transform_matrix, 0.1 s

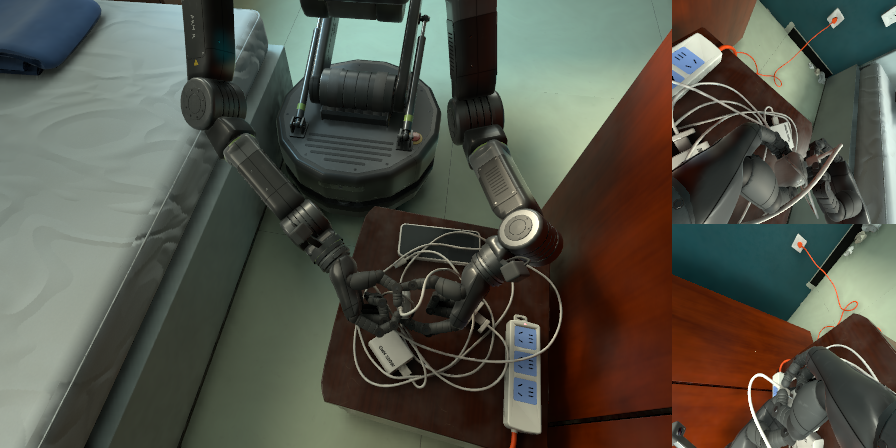R 691 224 532, 5 100 4, 91 -3 -41, 0, tips 20 37 106, 19 56 109, 6 45 63, -10 43 56, -22 42 51. L 671 227 494, 8 -95 -30, -73 -26 63, 38, tips 10 -16 124, 25 -67 126, 9 -70 126, -10 -42 56, -22 -42 51. Camera 887 205 1147, -47 -18 -87, -22 97 -8
right matrix: 0.404 0.913 0.049 0.691 -0.057 -0.028 0.998 0.224 0.913 -0.406 0.041 0.532; gripper: 0.000; thumb: 0.020 0.037 0.106; index: 0.019 0.056 0.109; middle: 0.006 0.045 0.063; ring: -0.010 0.043 0.056; little: -0.022 0.042 0.051
left matrix: 0.682 -0.727 0.084 0.671 -0.162 -0.263 -0.951 0.227 0.713 0.635 -0.297 0.494; gripper: 0.038; thumb: 0.010 -0.016 0.124; index: 0.025 -0.067 0.126; middle: 0.009 -0.070 0.126; ring: -0.010 -0.042 0.056; little: -0.022 -0.042 0.051

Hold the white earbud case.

right matrix: 0.404 0.913 0.049 0.690 -0.057 -0.028 0.998 0.224 0.913 -0.406 0.041 0.531; thumb: 0.019 0.053 0.096; index: 0.022 0.040 0.097; little: -0.021 0.042 0.051
left matrix: 0.695 -0.705 0.140 0.670 -0.139 -0.323 -0.936 0.227 0.705 0.631 -0.322 0.495; gripper: 0.022; thumb: 0.019 -0.059 0.110; index: 0.021 -0.046 0.119; middle: 0.006 -0.048 0.117; ring: -0.010 -0.042 0.057; little: -0.021 -0.042 0.051
